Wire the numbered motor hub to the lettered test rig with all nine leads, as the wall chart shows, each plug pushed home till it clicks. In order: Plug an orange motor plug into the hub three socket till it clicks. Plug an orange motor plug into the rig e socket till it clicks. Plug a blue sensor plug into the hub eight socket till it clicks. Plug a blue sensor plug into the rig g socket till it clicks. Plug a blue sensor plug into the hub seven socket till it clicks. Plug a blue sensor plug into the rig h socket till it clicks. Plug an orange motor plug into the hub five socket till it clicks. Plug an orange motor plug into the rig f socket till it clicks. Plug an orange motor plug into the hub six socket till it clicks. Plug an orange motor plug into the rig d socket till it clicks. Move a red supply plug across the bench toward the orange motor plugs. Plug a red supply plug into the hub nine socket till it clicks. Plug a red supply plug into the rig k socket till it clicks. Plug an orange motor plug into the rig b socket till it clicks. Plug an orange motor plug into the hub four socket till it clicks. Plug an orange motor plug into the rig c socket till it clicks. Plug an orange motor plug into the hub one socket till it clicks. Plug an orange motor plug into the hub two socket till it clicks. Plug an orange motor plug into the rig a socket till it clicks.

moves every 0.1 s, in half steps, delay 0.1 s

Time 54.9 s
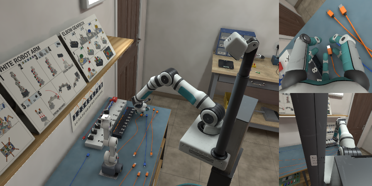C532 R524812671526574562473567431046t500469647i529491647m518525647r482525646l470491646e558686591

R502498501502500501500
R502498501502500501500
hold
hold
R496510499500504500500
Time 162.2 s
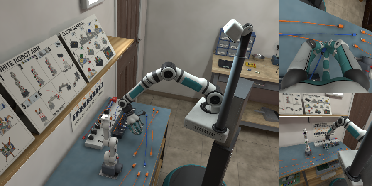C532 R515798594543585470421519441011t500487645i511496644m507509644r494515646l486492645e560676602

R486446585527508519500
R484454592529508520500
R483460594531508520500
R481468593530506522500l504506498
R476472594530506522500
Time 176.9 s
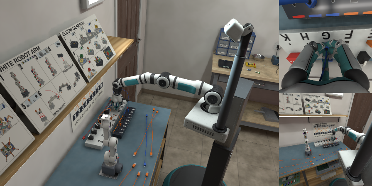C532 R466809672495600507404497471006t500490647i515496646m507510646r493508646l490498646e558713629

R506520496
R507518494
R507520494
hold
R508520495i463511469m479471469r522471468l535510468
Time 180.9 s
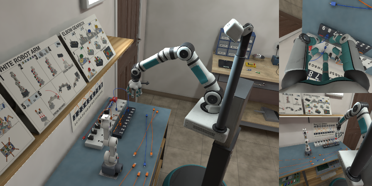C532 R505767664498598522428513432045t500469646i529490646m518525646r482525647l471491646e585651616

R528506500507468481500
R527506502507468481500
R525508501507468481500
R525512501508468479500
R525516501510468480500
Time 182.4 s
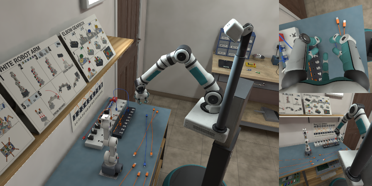C532 R522783666514586550526545415045t500469646i529490646m518525646r482525647l471491646e579655613

R516528504507468481500
R516528504505468481500
R516528502505468482500
R516530502505468482500
R516530502505468481500
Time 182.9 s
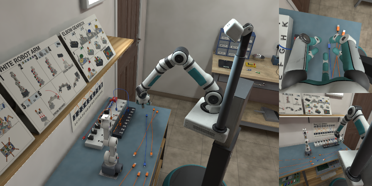C532 R526791667513580558558542430045t500469646i529490646m518525646r482525647l471491646e575658612

R514530503505468481500
R516534504505468481500
R516534504505466482500
R514534503505466482500
R514536503505468481500
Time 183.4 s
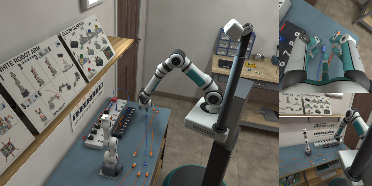C532 R529800668508575565583531454045t500469646i529490646m518525646r482525647l471491646e571664613

R513544501503472482500
R511546500501476486500
R508542501502482490500
R506536500502490494500
R502520501
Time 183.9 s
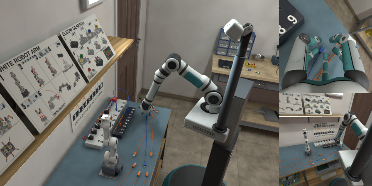C532 R531813668504573568594521472045t500469646i529490646m518525646r482525647l471491646e565672614

R502506501
hold
hold
hold
hold
R511508504497504501500
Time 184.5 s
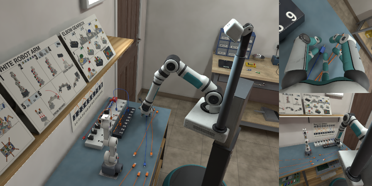C532 R531813669504573568594521472045t500469646i529490646m518525646r482525647l471490646e565673615

R518520509497506501500
R514524508499504502500
R507520503t500501500i499500500m499499500r501498500l501500500
R503514499t500505500i495501500m497496500r503495500l505502500
R501508498t500508500i492503500m495493500r505493500l508503500
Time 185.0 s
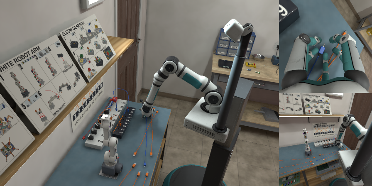C532 R533819669505574568593521469040t500472646i527491647m517523647r484522647l473491646e563677617

R501504496t500510500i490503500m494491500r506491500l510503500
R503504497t500511500i489504500m493490500r507491500l511504500
R501502496t500503500i498501499m499499499r501498499l501501499
R501502496t500500498i497501497m498498497r502495496l504503496
Rt500499497i498501496m499498496r501494495l504503495
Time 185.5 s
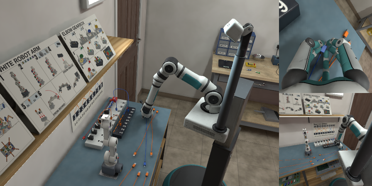C532 R533820668505574568593521469023t500480645i518494645m511515645r490518646l481492646e563678616

R501502496t500500498
R501502496i499500499l503504498
R501502496r500496498l502504499
R501500496
R501500496
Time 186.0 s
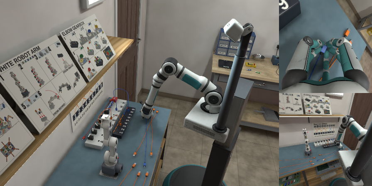C532 R533821667505574568593521469020t500481644i516495643m510513643r492517644l483491644e562679615

hold
R503498499
R504486501
R504474501
R502462501
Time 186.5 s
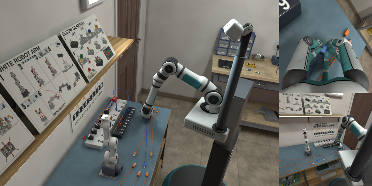C532 R533818667505574567593521469020t500481644i516495643m510513643r492517644l483491644e563676615

R503456499
R502460501
R502470501
R504484501
hold
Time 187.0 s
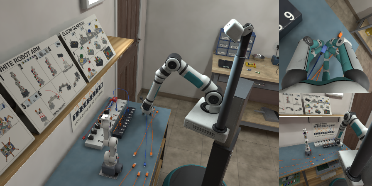C532 R533810667505574567593521469020t500481644i516495643m510513643r492517644l483491644e567669614

hold
hold
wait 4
R500480500501504503500
R497460501500508506500
R494448500499512513500
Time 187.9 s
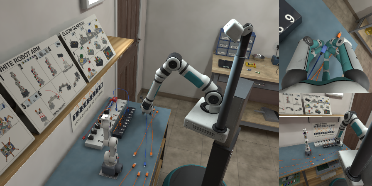C532 R532806667506574567591523467020t500481644i516495643m510513643r492517644l483491644e569667613

R492448499499518519500
R487450499500524523500
R486454499499526525500
R486456499498526527500
R485458501498524527500
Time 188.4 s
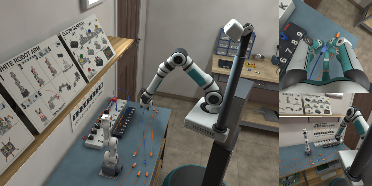C532 R528793667503575566575541449020t500481644i516495643m510513643r492517644l483491644e576658611

R485460501499526525500
R483462500499526525500
R481462499499526525500
R481464499499526525500
R481464499498526527500
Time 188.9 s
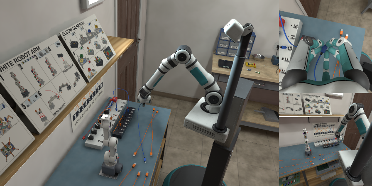C532 R522782666501577564545557432020t500481644i516495643m510513643r492517644l483491644e580653609

R481466499498526527500
R481468499496526526500
R481470499497526525500
R479470498497526525500
R477470498496526526500
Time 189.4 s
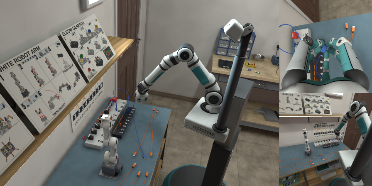C532 R517775666498578562515562423020t500481644i516495643m510513643r492517644l483491644e583650608

R479474498496526526500
R479476498497526525500
R477478500497526525500
R477480500496526526500
R477484500496526526500
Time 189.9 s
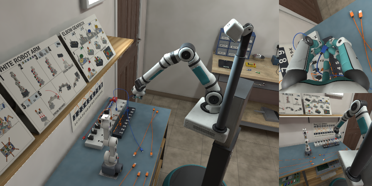C532 R509769665494579561477558422020t500481644i516495643m510513643r492517644l483491644e585649607

R476486501495526524500
R476488501495526524500
R476492501494526526500
R477496500494526526500
R477498500492526525500
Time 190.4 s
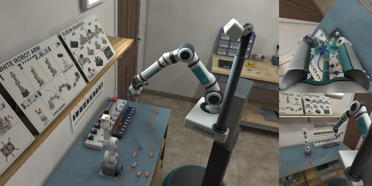C532 R502767665490580559446545429020t500481644i516495643m510513643r492517644l482491645e583650608

R477502498492526525500
R478506496494526526500
R481514493494526526500t500501500i499500500r499495499l503504498
R481520493494524526500
R484526492494524526500m499500500
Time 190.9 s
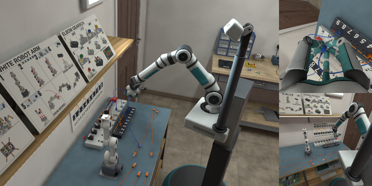C532 R496770664486581557424528442019t500481644i516495643m510513643r492517644l483491644e580653608

R485536490494524526500m499499500l503504499
R482548495492526525500
R482562502491526524500
R482580508491524522500t500501500
R484592509493520517500i499501500
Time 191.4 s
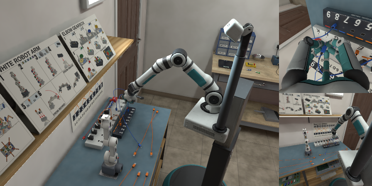C532 R490786663481581556408505461018t500482644i515495643m509512643r493517644l482491645e571663610

R494586493496514511500r500494498
R506570474498508506500
R512546468499504504500r499495499
R511526472r499495499
R508510484
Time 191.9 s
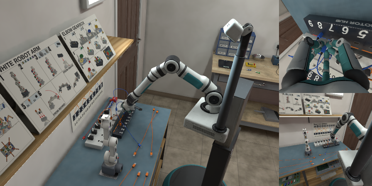C532 R490803658481581555405499469017t500483644i514495643m509512643r493516645l483491645e564672609

Rm499499500r500494498l504505498
hold
R502498501
hold
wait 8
R504506501
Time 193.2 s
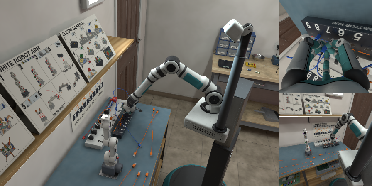C532 R490804657481581555405499469016t500483644i514495643m508511643r494516644l483491645e564672609

R504516501
R506518502498498499500
R504512501
R501508503
R499506504
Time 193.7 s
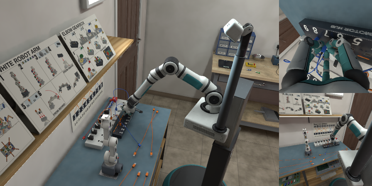C532 R490808657481582554405500468016t500483644i514495643m508511643r494516644l483491645e562675610

R496504505
R496502505
R498500506
R499500504
R499500504
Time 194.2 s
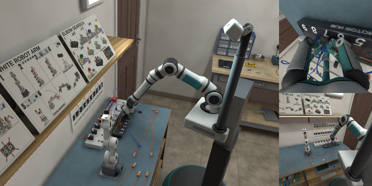C532 R489809659481582554405500468016t500483644i514495643m508511643r494516644l483491645e562677610

R499500502
R501500503
R502500501
R503500499
R503500499
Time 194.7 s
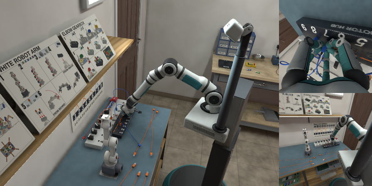C532 R489810659481582554405500468016t500483644i514495643m508511643r494516644l483491645e561677611

R504500500
hold
R504498500493502495500
R506496502487504490500
R507494503480504486500
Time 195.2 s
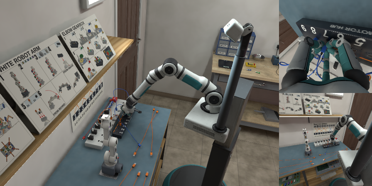C532 R489810659485585551405501469016t500483644i514496643m508511643r493516644l483491645e562677611

R508494501474504484500
R506494500472506483500
R504496501474506484500
R504498501474506484500
R504500500474504484500
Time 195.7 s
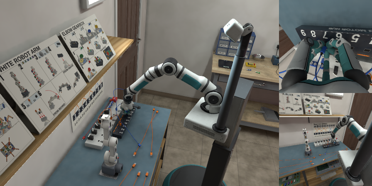C532 R490809658501596530404509473016t500483644i514496643m508511643r494516644l483491645e562680617

R504502500478504485500t500501500i499500500l504505498
R504502501483504489500
R506502500490502494500
hold
R506500500l504505498
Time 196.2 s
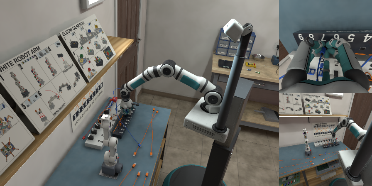C532 R491810658510598517405514473015t500483644i513496643m508511643r494516644l483491645e561685620

hold
hold
R501500503
hold
Rr499494499
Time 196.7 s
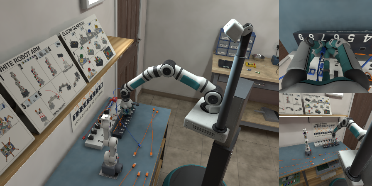C532 R491810658510598517405514473015t500483644i513496643m508511643r494516644l484491645e561685620

Rm499499500
Rt500501500
hold
Ri499500500
Rr499493498l504505498
R506502500
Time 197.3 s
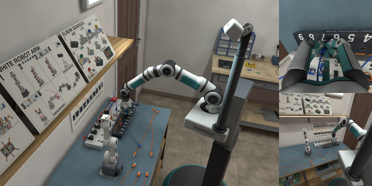C532 R491810658510598517405514473014t500484644i513496643m508511643r494516645l484491645e561685620

R508502501l505505498
R508502501
R509502504t500501500
R507502505m499499500
R500502504
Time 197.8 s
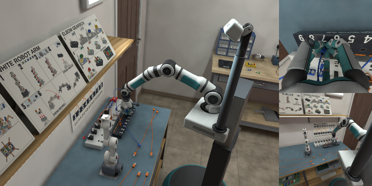C532 R492810658509598517405514473014t500485644i513496643m508510643r496516644l484491646e561684620

R499502502i499501500l505505497
R499502497
R501500496
R506500496r499492498
R507500498
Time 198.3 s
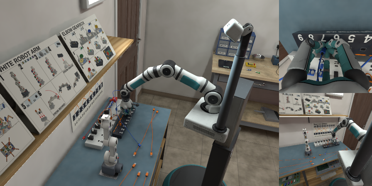C532 R491810658510598517405514473013t500485644i512496643m508510643r495516645l485491645e561685620

R507500503
Rt500501500
hold
Ri499501500m499499499
Rl505506497
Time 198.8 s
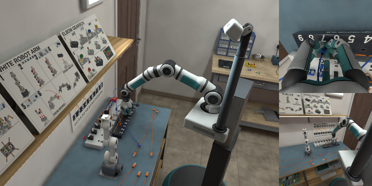C532 R492810658509598517405514473013t500486644i512496643m508510643r495516645l485491645e561685620

hold
hold
Rr501493498
Rt500499501i501500501m500501501r500495499l503504499
Rt500496502i505499502m502504502r497499501l499503500
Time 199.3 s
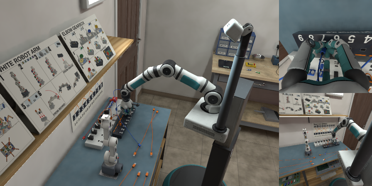C532 R492810658509598517405514473013t500486644i512496644m508510643r496516645l485491645e561685620

Rt500494502i507498503m504506503r493500501l496502501
Rr492500502
R504500500t500494501i507498502m504506502r492503501l494502501
R505498498t500498501i503499501m502503501r493501501l497503500
R506498496t500496500i505498500m503505500r491503500l494502500
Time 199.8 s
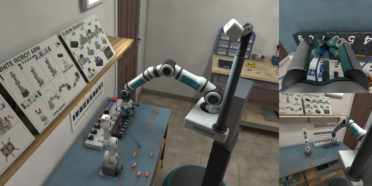C532 R492811657510598517405514473027t500478647i520494647m513517647r490520646l479492647e561684620

R506498496t500499500i502499500m501502500r492500501l497502500
R505498498t500496500i504498500m503504500r491502500l494500499
Rt500495500i505498500m503504500r492503500l493499499
Rt500495500m503504500r493503500l493498499
Rr495503500l497498500
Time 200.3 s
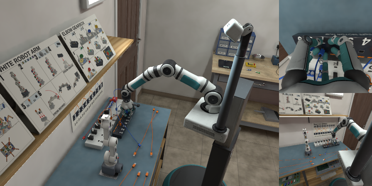C532 R493811657510598517405514473042t500472647i526491647m516522646r479524647l471493646e561684620

hold
Rr499500500l500498501
R495492509r503499500
R486488518r505498500
R482488523l499499501
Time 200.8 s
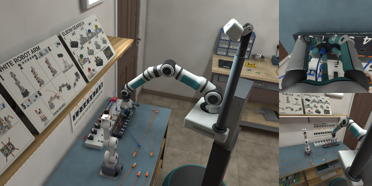C532 R491810658510598517405514474043t500472647i527491647m517523646r480525647l474490646e561685621

R484488524r504498500
R489490517l495501502
Rl492501503
Rl495500502
Rt500502500i498501500m499499500r501498500l502501500
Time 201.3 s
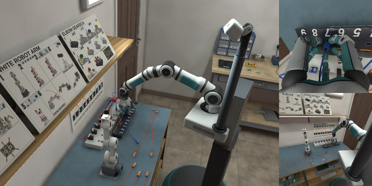C532 R489808662510598517405514474040t500472647i527491647m517523646r484523647l471491648e560687622

Rt500505500i495502500m497496500r503496500l507502499
Rt500505500r503496500
Rt500505500i495502500m497496500r503496500l506502499
Rt500505500i495502500m497496500r503496500l506502500
Rt500505500i495502500m497496500r503496500
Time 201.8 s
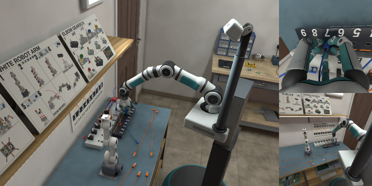C532 R489808662510598517405514473028t500478647i521493647m514519647r488518647l479493647e560687622

Rt500505500i495502500m497496500r503495500l505501500
Rt500505500i494502500m497496500r503495500l506502500
Rt500505500i494502500m497496500r503495500l506502500
Rt500505500i494502500m497496500r503495500l506502500
Ri499500500m497495500r504495500l506502500
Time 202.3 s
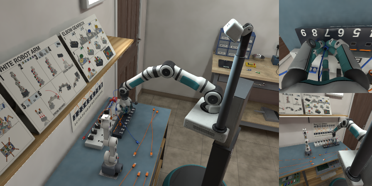C532 R489808661510598517405514473014t500485647i515496648m510513647r492511647l486496647e560687622

Rt500500499i499500499m497495500r504495500l506502500
Rt500503498i495501497m498498498r502498498l503501498
Rt500514492i480506488m489486489r510486488l517506488
Rt500524486i467511477m482475477r518475476l529510476
Rt500530479i461513466m477469467r522469466l536512466
